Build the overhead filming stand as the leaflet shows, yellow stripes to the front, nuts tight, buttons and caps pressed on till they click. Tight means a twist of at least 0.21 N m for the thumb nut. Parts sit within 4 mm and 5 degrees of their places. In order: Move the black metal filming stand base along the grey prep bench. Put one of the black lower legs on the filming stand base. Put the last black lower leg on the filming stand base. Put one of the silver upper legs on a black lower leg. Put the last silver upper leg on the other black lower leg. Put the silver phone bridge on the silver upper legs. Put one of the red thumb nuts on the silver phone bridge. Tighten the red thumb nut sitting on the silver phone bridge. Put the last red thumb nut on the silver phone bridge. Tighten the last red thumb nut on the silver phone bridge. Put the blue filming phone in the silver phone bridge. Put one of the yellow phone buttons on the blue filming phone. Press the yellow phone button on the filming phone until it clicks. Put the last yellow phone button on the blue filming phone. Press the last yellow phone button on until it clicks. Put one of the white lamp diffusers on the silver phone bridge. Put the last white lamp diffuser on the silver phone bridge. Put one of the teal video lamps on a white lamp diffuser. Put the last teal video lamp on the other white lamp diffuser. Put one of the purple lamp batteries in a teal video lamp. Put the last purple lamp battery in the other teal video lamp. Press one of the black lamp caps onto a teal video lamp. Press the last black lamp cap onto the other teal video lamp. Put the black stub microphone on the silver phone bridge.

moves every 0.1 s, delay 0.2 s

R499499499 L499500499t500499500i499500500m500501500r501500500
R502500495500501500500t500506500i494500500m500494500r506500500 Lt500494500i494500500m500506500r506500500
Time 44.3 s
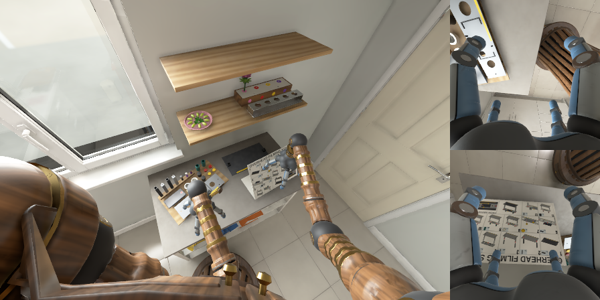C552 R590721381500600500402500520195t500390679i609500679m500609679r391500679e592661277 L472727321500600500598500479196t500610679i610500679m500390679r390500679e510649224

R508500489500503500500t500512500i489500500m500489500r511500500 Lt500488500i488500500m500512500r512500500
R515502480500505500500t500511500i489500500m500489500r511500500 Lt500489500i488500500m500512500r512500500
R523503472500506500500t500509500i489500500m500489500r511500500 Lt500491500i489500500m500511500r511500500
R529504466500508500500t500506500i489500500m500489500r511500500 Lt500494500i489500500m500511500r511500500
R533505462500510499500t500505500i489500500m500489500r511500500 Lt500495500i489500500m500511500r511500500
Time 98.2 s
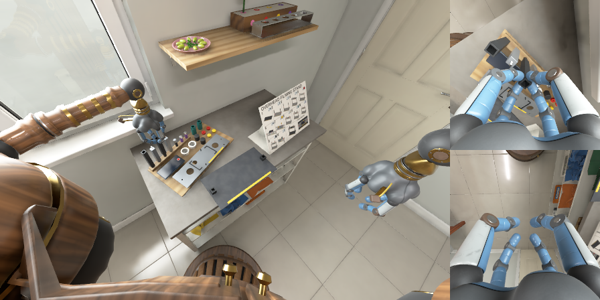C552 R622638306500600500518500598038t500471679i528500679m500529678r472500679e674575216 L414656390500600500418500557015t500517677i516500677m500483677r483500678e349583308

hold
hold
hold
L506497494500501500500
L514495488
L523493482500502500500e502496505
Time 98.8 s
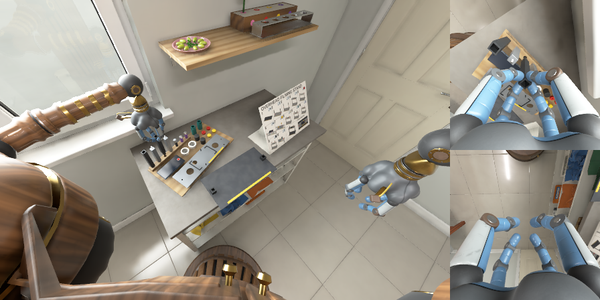C552 R622638306500600500518500598038t500471679i528500679m500529678r472500679e674575216 L414653390500600500418500557014t500517677i517500677m500483677r483500678e348581309

L530491477500503500500
L536490473500504500500
L539491470500505499500
L541493468499506499500e509501514
L542494468499507500500e512499519
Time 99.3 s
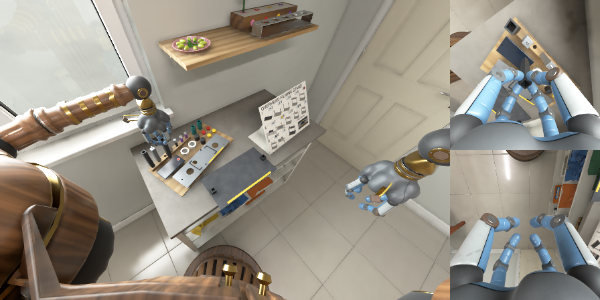C552 R622638306500600500518500598038t500471679i528500679m500529678r472500679e674575216 L429649379500600501422499562014t500517677i517500677m500483677r483500678e350581312

L543495468499508500500e514499522
L543495467499509499500
L543495467499508499500
L543496467499508500500
L542496467499507500500m500530479r531500478
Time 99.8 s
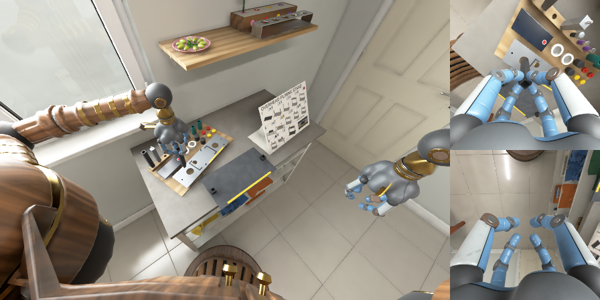C552 R622638306500600500518500598038t500471679i528500679m500529678r472500679e674575216 L453646362500600500431500573014t500517677i517500677m500483677r483500678e358581323

L542496467500506499500e531501531
L543496468500505499500
L541497468499504499500
L534500473
L525504480
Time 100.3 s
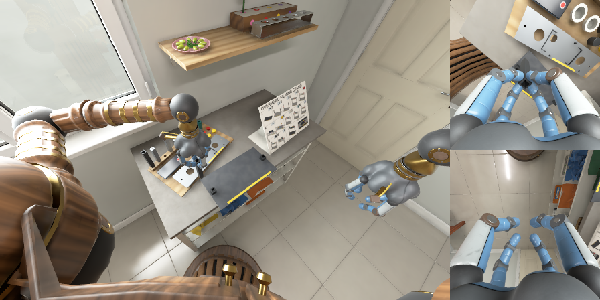C552 R622638306500600500518500598038t500471679i528500679m500529678r472500679e674575216 L476644344500600501440499580014t500517677i516500677m500483677r483500678e375582341

L514509488
L506513494
L501512497
L499509498
hold
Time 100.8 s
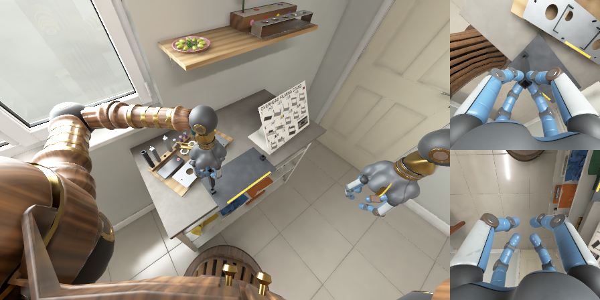C552 R621638306500600500518500598038t500471679i528500679m500529678r472500679e673575216 L486648337500600500441500581014t500517677i516500677m500483677r483500678e383586346

L499501500
hold
hold
hold
hold
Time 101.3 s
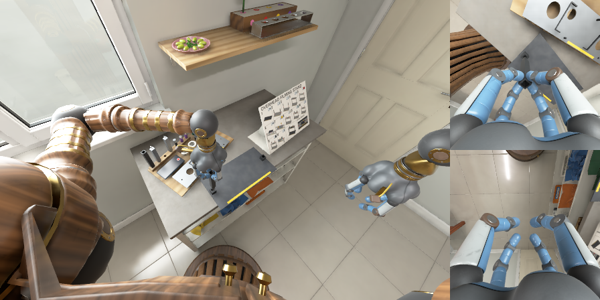C552 R622638306500600500518500598038t500471679i528500679m500529678r472500679e673575216 L487650337500600500441500581014t500517677i516500677m500483677r483500678e383588345

L498499499
L497500499
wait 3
L499500499
L499502499
L499505499
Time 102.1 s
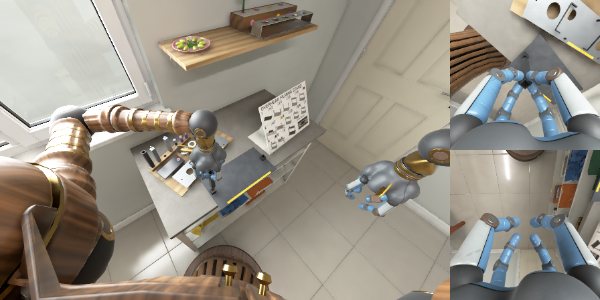C552 R622638306500600500518500598038t500471679i528500679m500529678r472500679e673575216 L486651337500600500441500581014t500517677i516500677m500483677r483500678e382588345

L498505499
L498505499501500500500
L499505499
L499505498
L499505499
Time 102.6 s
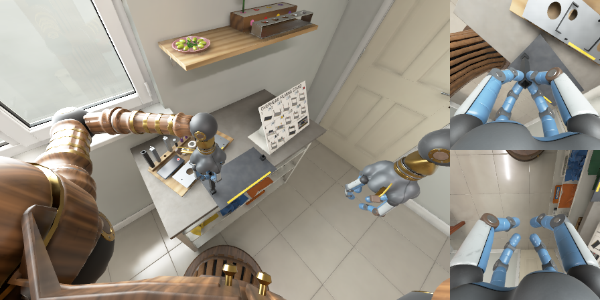C552 R622638306500600500518500598038t500471679i528500679m500529678r472500679e673575216 L486654337500600500441500581014t500517677i516500677m500483677r483500678e382589344

L499505499
L499505499
L498505499
L498505499
L499504499
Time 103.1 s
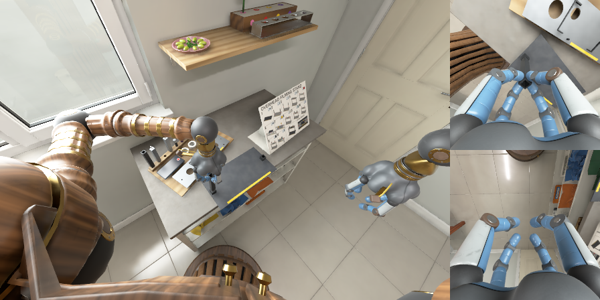C552 R622638306500600500518500598038t500471679i528500679m500529678r472500679e673575216 L486657337500600500441500581014t500517677i516500677m500483677r483500678e382591344

L499504500
L499505500
L499505499500499500500
L499505498500498500500e500501500
L499505499500498500500e500501500
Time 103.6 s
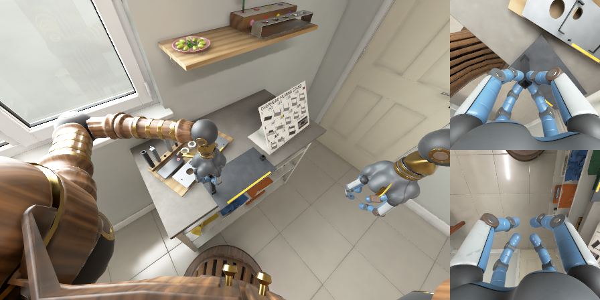C552 R622638306500600500518500598038t500471679i528500679m500529678r472500679e673575216 L486660337500600500440500580014t500517677i516500677m500483677r483500678e382593343

L499505499e500502500
L499505499m501530479r532499477
L499504499
L499499500
hold
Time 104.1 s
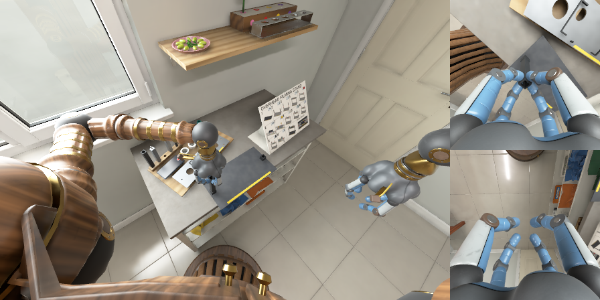C552 R622638306500600500518500598038t500471679i528500679m500529678r472500679e673575216 L486661337500600500439500579014t500517677i517500677m500483677r483500678e382593343

hold
hold
hold
hold
Lt500489494i483500490m500516490r517500490
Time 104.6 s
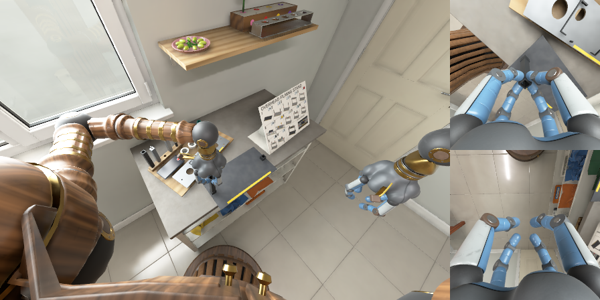C552 R622638306500600500518500598038t500471679i528500679m500529678r472500679e673575216 L486661337500600500439500579014t500517677i517500677m500483677r483500678e382593343

Lt500499500i499500500m500501500r501500500
L499500499t500501500i501500500m500499500r499500500
Lt500502500i501500500m500499500r499500500
Lt500502499i501500499m500499499r499500499
Lt500502499i502500499m500498499r498500499
Lt500506500i506500500m500494500r494500500
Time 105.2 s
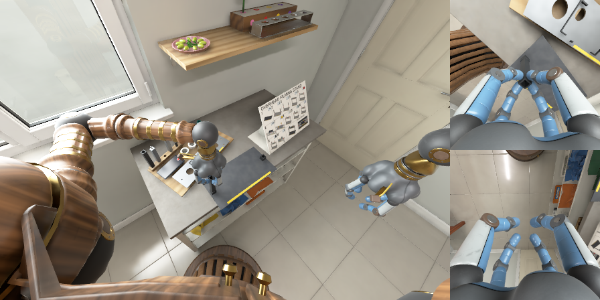C552 R622638306500600500518500598038t500471679i528500679m500529678r472500679e673575216 L486661337500600500439500579019t500519678i519500678m500480678r480500678e382593343

Lt500506501i507500501m500494501r494500501
hold
Lm500498501
L499495499
L499488499
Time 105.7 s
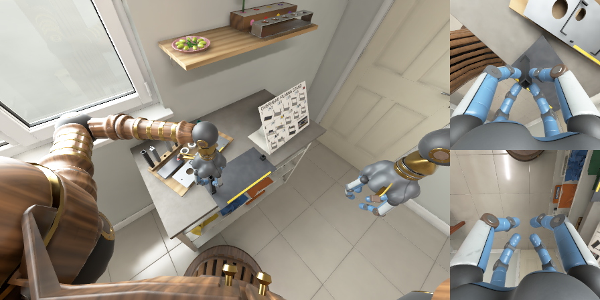C552 R622638306500600500518500598038t500471679i528500679m500529678r472500679e673575216 L486661337500600500439500579031t500526678i525500678m500475678r475500678e382593343

L497481500
L494478502
L486480506500499500500r501500500
L475486510t500495498i492500496m500508496r508500496
L464491514500498500500t500499500i498500500m500502500r502500500
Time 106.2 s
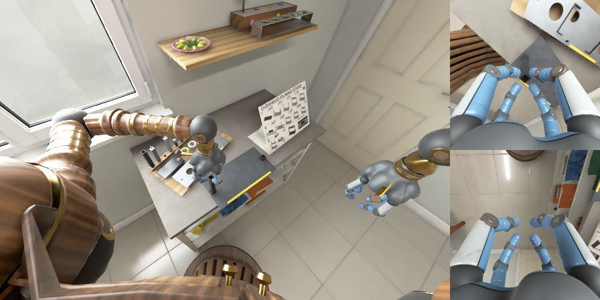C552 R622638306500600500518500598038t500471679i528500679m500529678r472500679e673575216 L484653338500600501439500579033t500526678i526500679m500474679r474500679e379588343

L456493518500496500500t500497499i495500498m500505498r505500498
L451496519500495500500t500491495i486500493m500514493r514500493
L450498520500494500500t500501501i501500501m500499501r499500501
L450499520500493500500t500496498i494500497m500506497r506500497e465489460
L449499520500493501500t500505504i508500505m500491505r491500505e469491461
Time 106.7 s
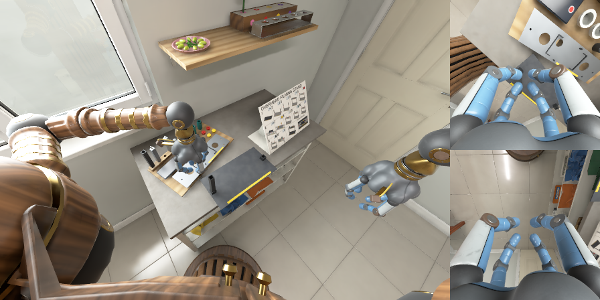C552 R622638306500600500518500598038t500471679i528500679m500529678r472500679e674575216 L466649346500600500435500576020t500521676i519500675m500481676r482500676e363584329

L449500519500493501500t500499500i499500500m500501500r501500500e475494463
L449500519500492500500t500495497i492500496m500508496r508500496e479496464
L449500520501492500500t500502501i504500502m500496502r496500502e481493466
L449500520501493501500e485494471
L449500519500494501500e488496474
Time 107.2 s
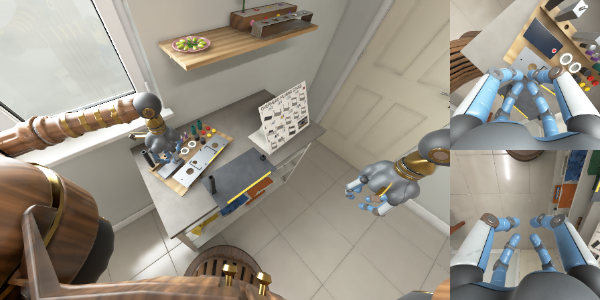C552 R622638306500600500518500598038t500471679i528500679m500529678r472500679e674575216 L435649358501600500424501565013t500518675i514500674m500486674r486500674e345580302

L449501519500495501500e490496477
L451501519501496501500e492497480
L454502518e494497484
L465503513
L480506507
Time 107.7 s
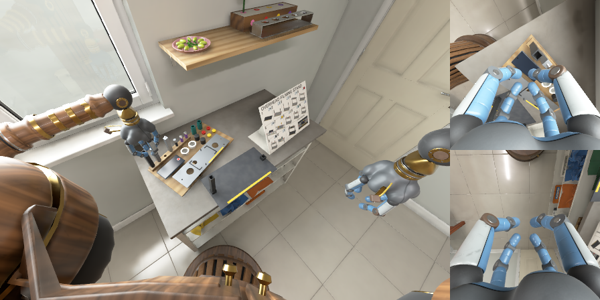C552 R622638306500600500518500598038t500471679i528500679m500529678r472500679e674575216 L411650368501600499418501558027t500523679i523500678m500477679r477500679e340578291

L492506502
L498505500
hold
L501501499
hold
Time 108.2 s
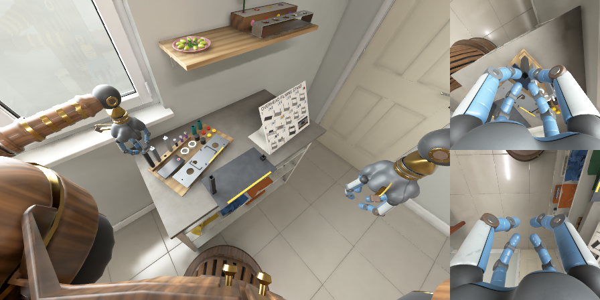C552 R622638306500600500518500598038t500471679i528500679m500529678r472500679e674575216 L400653372500600500418500557027t500523679i523500678m500477679r477500679e339579287

hold
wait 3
L501499499
hold
L501499498
hold
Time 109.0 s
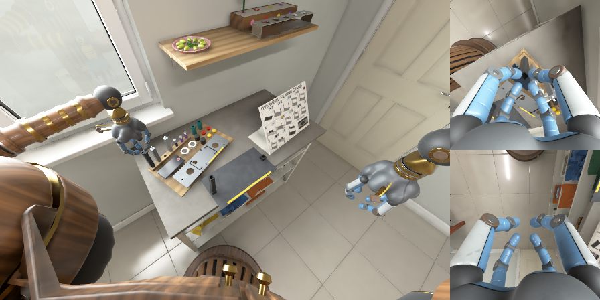C552 R622638306500600500518500598038t500471679i528500679m500529678r472500679e674575216 L400653372500600500418500557027t500523679i523500678m500477679r477500679e339579288

L500499499
L500500499
L500504499
L500510498
L500513499
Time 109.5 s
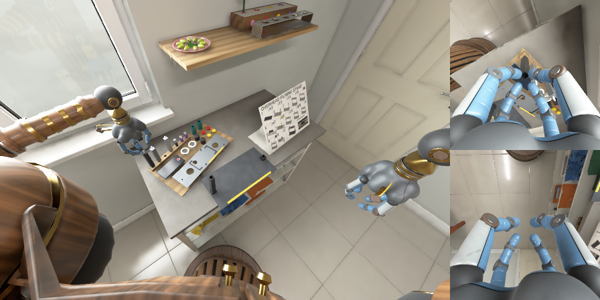C552 R622638306500600500518500598038t500471679i528500679m500529678r472500679e674575216 L401654372500600500418500557027t500523679i523500678m500477679r477500679e339580288

L500514499
L501511499
L500508499
hold
L500500498
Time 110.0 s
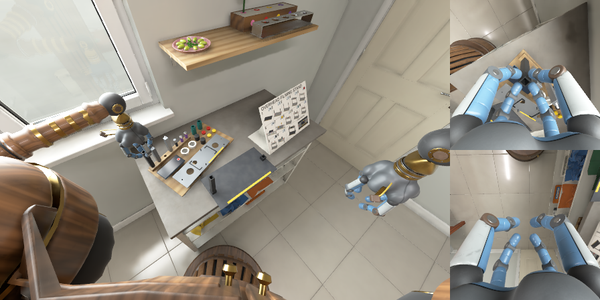C552 R622638306500600500518500598038t500471679i528500679m500529678r472500679e674575216 L401661372500600500418500557027t500523679i523500678m500477679r477500679e340584287

Lt500498500i498500500m500502500r502500500
Lt500496500i496500500m500504500r504500500
Lt500496500m500505500r505500500
Lt500495500i495500500m500505500r505500500
Lt500498500i498500500m500502500r502500500
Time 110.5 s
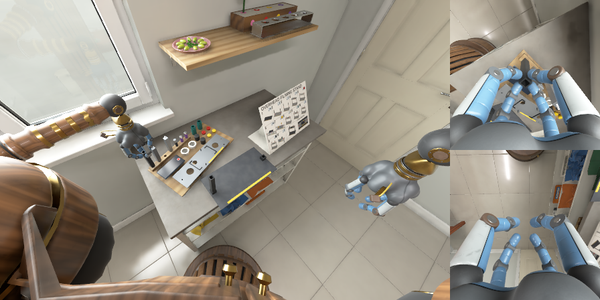C552 R622638306500600500518500598038t500471679i528500679m500529678r472500679e674575216 L401661372500600500418500557022t500521679i521500679m500479679r480500679e340584287

Lt500491495i485500492m500514492r515500492
Lt500482488i473500481m500528481r528500481
L500496499t500480486i470500478m500530478r531500478
L500492499t500482488i473500481m500528481r528500480
L500488499t500481488i472500481m500528481r529500480
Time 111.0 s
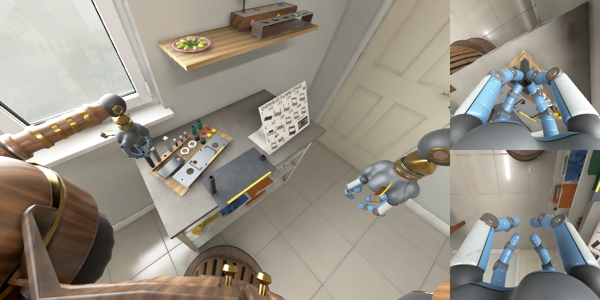C552 R622638306500600500518500598038t500471679i528500679m500529678r472500679e674575216 L401660372500600500418500557015t500517677i517500677m500483677r483500678e340584287

L500486499t500479486i469500478m500531478r532500477
L500485499t500478486i468500477m500532477r533500476e499489503
L500486499
L501491499
hold
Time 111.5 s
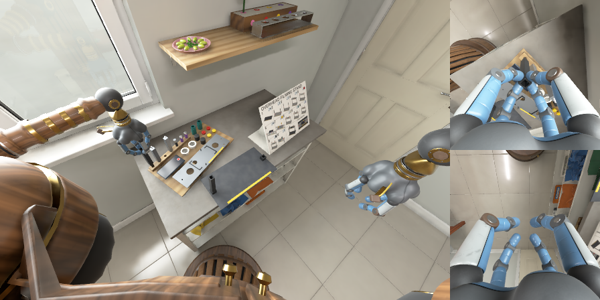C552 R622638306500600500518500598038t500471679i528500679m500529678r472500679e674575216 L401654372500600500418500557014t500517677i517500677m500483677r483500678e339580287

hold
hold
L507497497
L516495495
L526493494
L535492494500501500500
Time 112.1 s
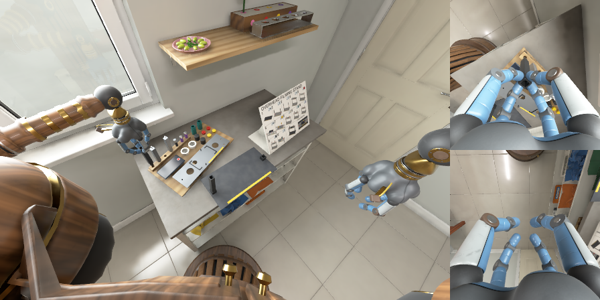C552 R622638306500600500518500598038t500471679i528500679m500529678r472500679e674575216 L402653372500600500418500557014t500517677i517500677m500483677r483500678e339579288

L542491497e511499529
L547491499500502500500e514497535
L549492501499503500500e518499540
L551494503499504499500e521499542
L551495505500504499500
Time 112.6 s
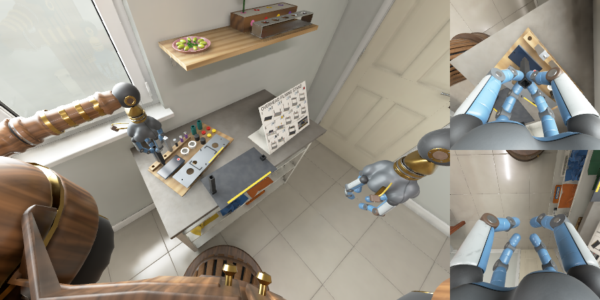C552 R622638306500600500518500598038t500471679i528500679m500529678r472500679e674575216 L424648370499600500420499559014t500517677i517500677m500483677r483500678e346578305

L551495505500504500500
L552496505500504499500
L552497506500504499500
L552497506500504499500e538500541
L552496506501504500500e538496539
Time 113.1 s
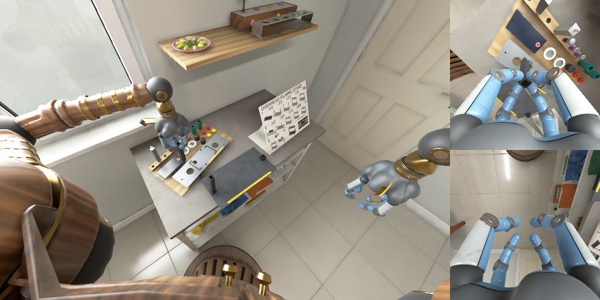C552 R622638306500600500518500598038t500471679i528500679m500529678r472500679e674575216 L450646373500600500424500565014t500517677i517500677m500483677r483500678e358578324

L551496506501505500500
L551497506500505499500
L552498507500505499500
L552498507501505499500e546499529
L551498506501504499500e546497526
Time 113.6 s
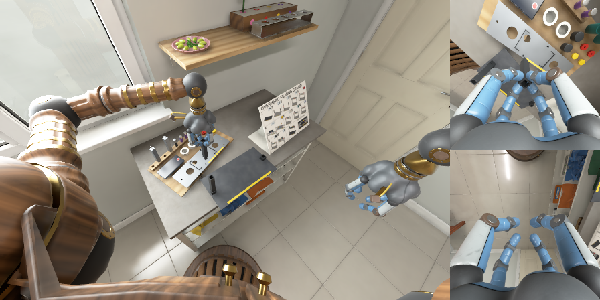C552 R622638306500600500518500598038t500471679i528500679m500529678r472500679e673575216 L481645378500600499430500571014t500517677i517500677m500483677r483500678e385578348

L551498506501504499500e546498523
L551498506500504499500e549500521
L551498507500504499500e549500518
L551498507501503499500e549499515
L551498507501503499500e551497513
